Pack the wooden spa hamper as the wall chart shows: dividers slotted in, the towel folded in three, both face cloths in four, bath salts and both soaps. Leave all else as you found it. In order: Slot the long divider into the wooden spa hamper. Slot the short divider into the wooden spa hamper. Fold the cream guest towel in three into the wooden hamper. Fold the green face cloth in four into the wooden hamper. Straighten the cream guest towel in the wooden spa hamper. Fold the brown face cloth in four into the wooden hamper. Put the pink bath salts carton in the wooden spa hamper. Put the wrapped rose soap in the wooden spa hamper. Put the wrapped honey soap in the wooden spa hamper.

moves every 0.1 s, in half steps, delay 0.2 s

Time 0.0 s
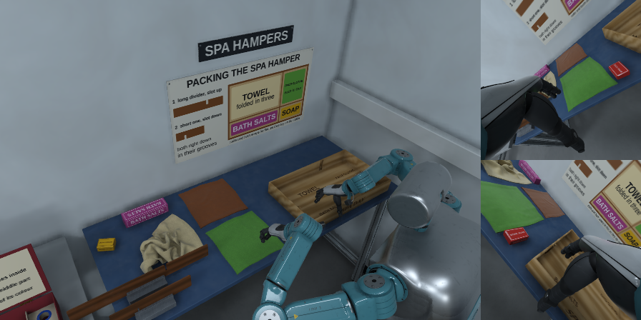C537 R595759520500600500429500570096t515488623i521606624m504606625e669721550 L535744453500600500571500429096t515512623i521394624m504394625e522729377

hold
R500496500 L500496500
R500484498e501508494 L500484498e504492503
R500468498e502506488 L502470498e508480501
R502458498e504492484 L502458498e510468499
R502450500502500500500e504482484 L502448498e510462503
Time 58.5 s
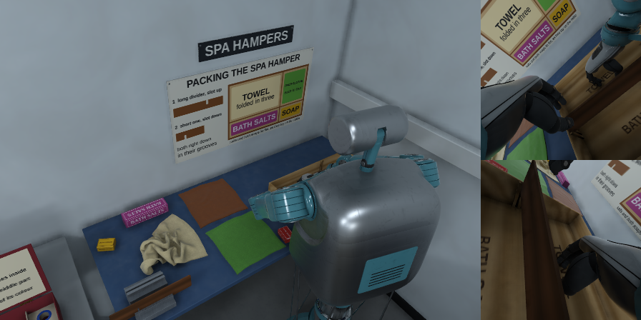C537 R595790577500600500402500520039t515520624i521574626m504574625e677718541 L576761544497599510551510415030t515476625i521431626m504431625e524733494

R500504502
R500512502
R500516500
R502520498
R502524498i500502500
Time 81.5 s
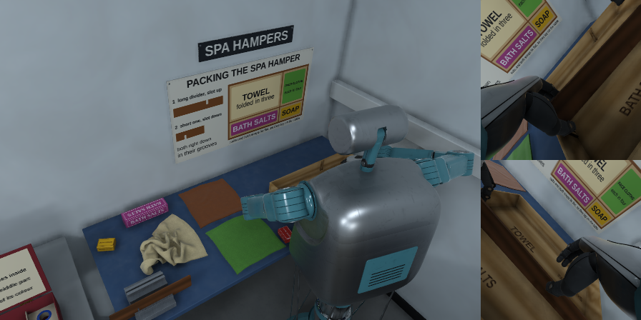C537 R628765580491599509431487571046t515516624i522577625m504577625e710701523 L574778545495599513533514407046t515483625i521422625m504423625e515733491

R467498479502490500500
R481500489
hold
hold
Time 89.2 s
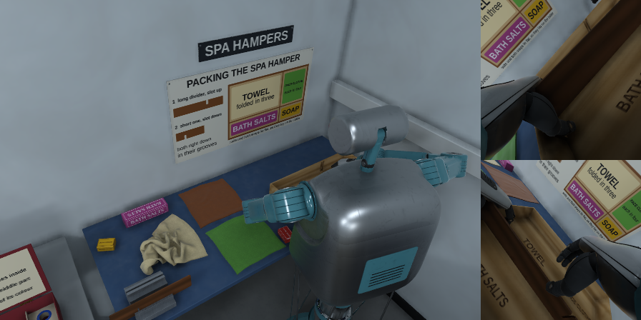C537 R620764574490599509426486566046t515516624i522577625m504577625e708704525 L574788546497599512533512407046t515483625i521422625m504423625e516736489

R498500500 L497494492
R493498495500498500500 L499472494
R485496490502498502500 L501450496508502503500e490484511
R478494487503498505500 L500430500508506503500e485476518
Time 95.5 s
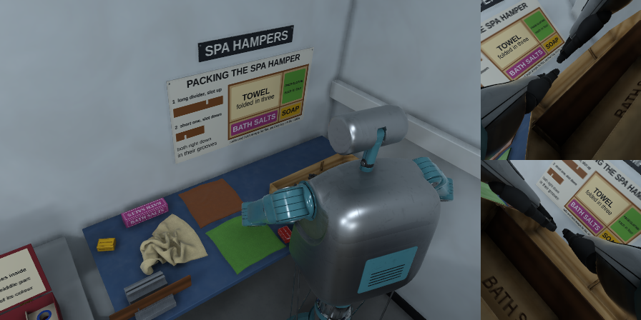C537 R601782565469591527432459560030t555604574i527644597m504654602e699728515 L577787548498590545525544414030t555396575i527356596m504347602e515738486

L500510500t499500500e501498504
L500506500t497499500
hold
Lt499499500
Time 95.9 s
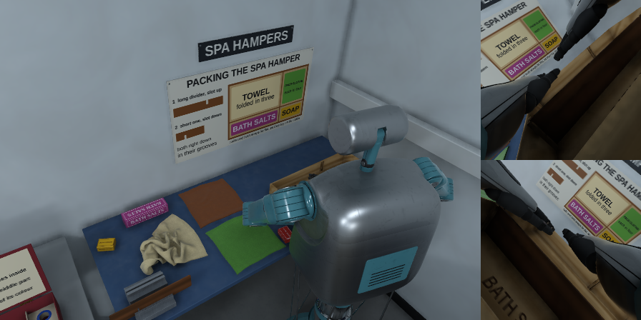C537 R601782565469591527432459560030t555604574i527644597m504654602e699728515 L577789548498589545525544414030t556396575i527356596m504347602e516738487

Lt501500500
hold
L498496500t501500500
L496486501t502500500
L493470503
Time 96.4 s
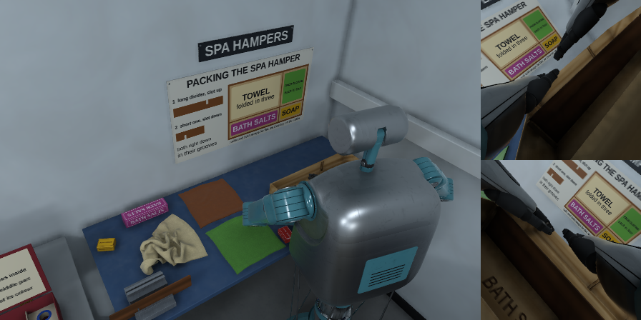C537 R602782565469591527432459560030t555604574i527644597m504654602e699728515 L577789548498589545525544414030t555396575i527356596m504347602e516738487

L491452505t502501500
R504502503 L483434506t499500500e472474514
R508504503498502498500 L473420504t499499500e462464515
R517508508497502495500 L458414500496504501500e444458508
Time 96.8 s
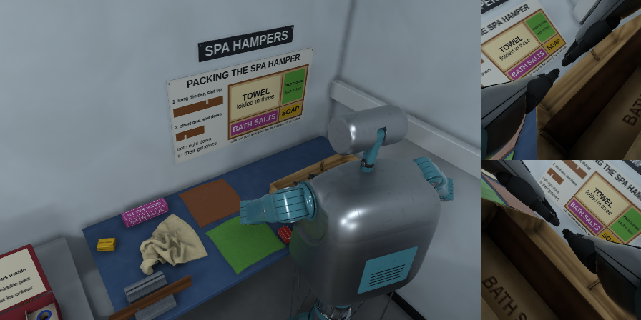C537 R602782565469591527432459560030t555604574i527644597m504654602e700728515 L575779549498589545525544414030t557397574i527356596m504347602e511734488

R526512514493500493500 L438412495492506503500e425450500
R536516517491500491500 L419412491490508503500e409438487
R543520522490502488500 L405412489490510503500e397424471
R544524520490502488500 L397414485488512502500e395414457
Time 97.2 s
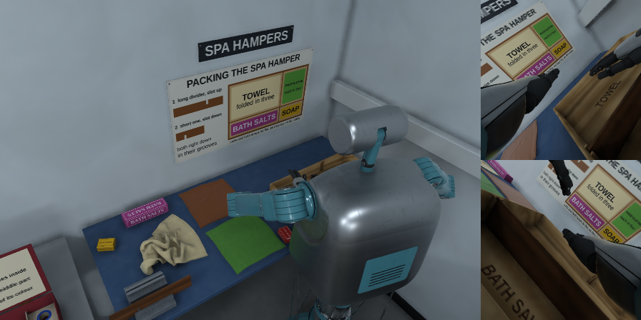C537 R607785568474594523430465563030t555604574i527644597m504654602e701724517 L562761548499591540521540411030t556396574i527356596m504347602e496724488

R538526519491502491500 L395414483486512502500e399408441
R526528514495500493500 L395414483485512504500e409404429
R517528508497500495500 L395412483485512504500e423402418
R510524503 L395412483486512502500e435408406
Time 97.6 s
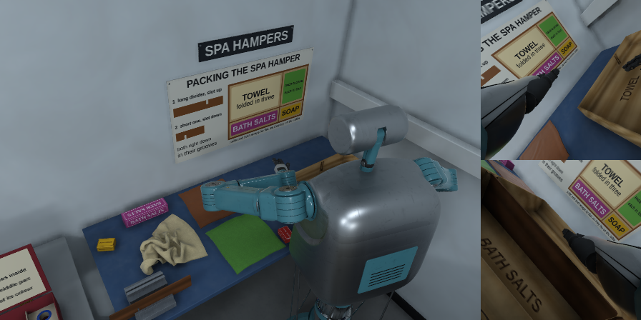C537 R615790571481597517429474565030t555604574i527644597m504654602e702720520 L540742545500595532511531406030t556396574i527356596m504347602e475704477

R504518501 L395414483486512502500e451416402
R500510500 L401418484488512502500
Rt499500500 L413426486490510503500
R500504500500500498500 L433444489492508501500
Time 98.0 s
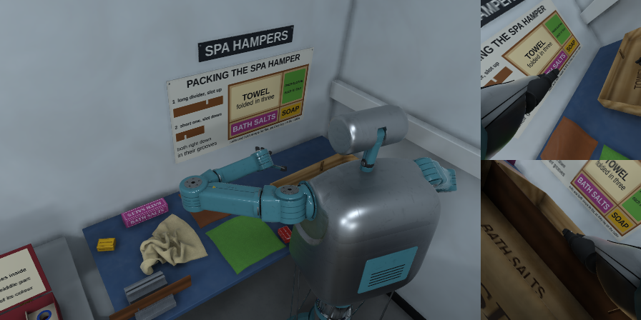C537 R617794572481597517429475566030t555604574i527644597m504654602e702721520 L518724541500597522502522403030t556396574i527356596m504347602e464687457

L456464494492504501500
Rt501500500 L476482497
Rt502500500 L490494499498500500500
R500504498 L498500500
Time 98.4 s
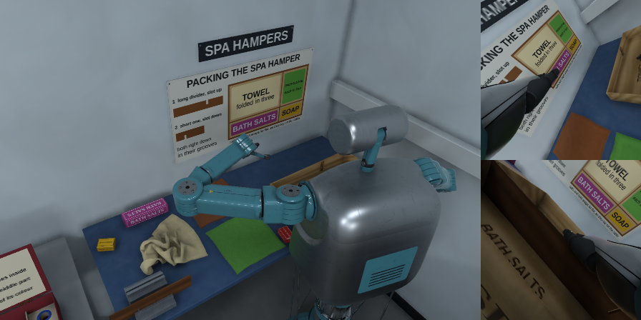C537 R617794572482597516429475566030t554604574i527644597m504654602e702721520 L507715539500598518498518402030t556396574i527356596m504347602e462682449

Rt500500501
Rt500499501
hold
hold
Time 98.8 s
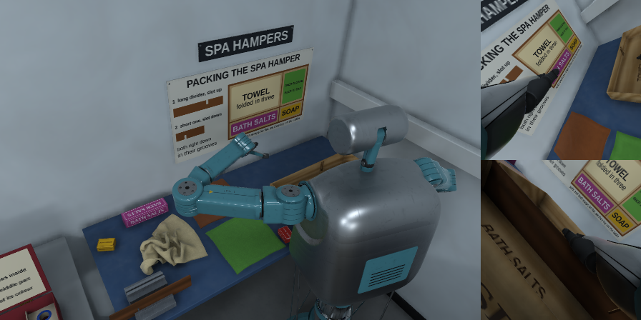C537 R617794572482597517429475565030t556604574i527644597m504654602e702721520 L507715539500598517498517402030t556396574i527356596m504347602e462682449

R500508500t500500501
R500510500
R500514498
R502518498
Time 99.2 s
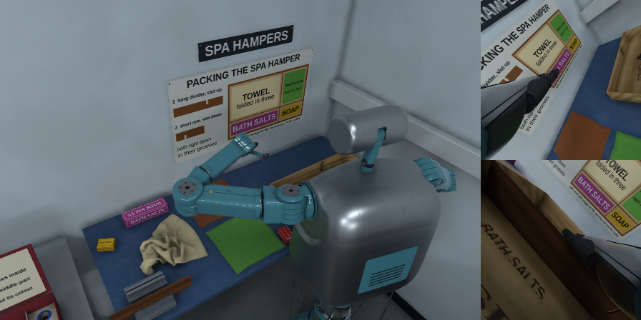C537 R616794572481597516429475565030t556604575i527644597m504654602e701721520 L507715539500598517498517402030t556396574i527356596m504347602e462682449

R502500502500500500500t500499500
R502500500t501500500
R500502502500500498500t501500500
Rt500501500
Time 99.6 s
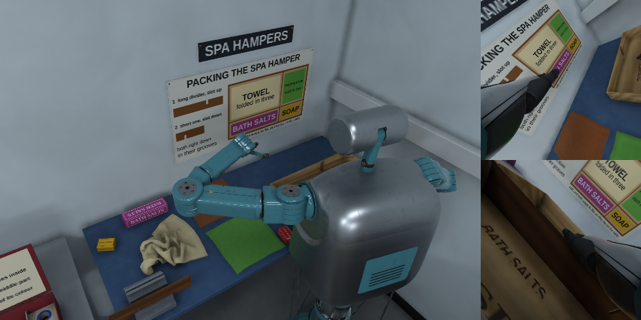C537 R616794572481597516429475565030t556604574i527644597m504654602e702721520 L507715539500598517498517402030t556396574i527356596m504347602e462682449

hold
Rt500500501
R502502498t500500501
R502494498
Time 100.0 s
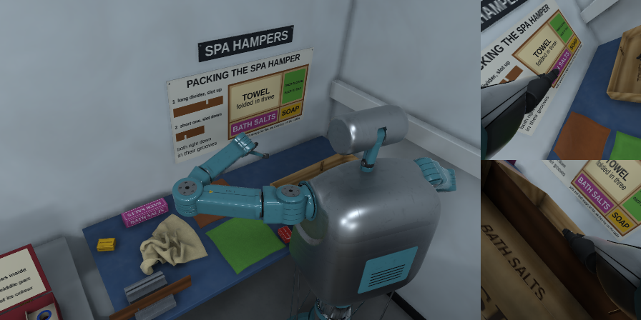C537 R616794572481597516428475565030t556604574i527644597m504654602e701721520 L507715539500598517498517402030t556396574i527356596m504347602e462682449

R500484500
R498464500t501500500
R496446497t500500499
R486428496498504498500
